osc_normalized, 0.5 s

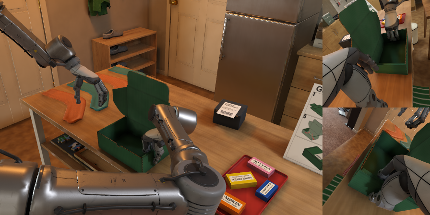R 649 -118 31, 0 0 -100, 5 100 0, 4, tips 16 37 133, 25 57 135, 6 59 135, -11 60 132. L 637 208 146, -14 -10 -98, -58 82 -1, 75, tips 11 -5 134, 25 -96 136, 6 -97 135, -12 -98 132. Base. Camera 60 -634 700, 67 55 -50, 65 -76 3

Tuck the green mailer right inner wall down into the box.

[0.009, 0.000, -0.007, 0.000, 0.000, 0.000, 1.00, 0.001, -0.010, 0.007, 0.000, 0.000, 0.000, 0.000, 0.000, 0.000, 0.000, -0.007, -0.006, 0.011, 0.000, -0.007, -0.002, 0.003, -0.002, -0.45, 0.000, 0.000, 0.000, 0.000, 0.000, 0.000, 0.000, 0.000, 0.000, 0.000, 0.000, 0.000, 0.471, 0.000, -0.002]
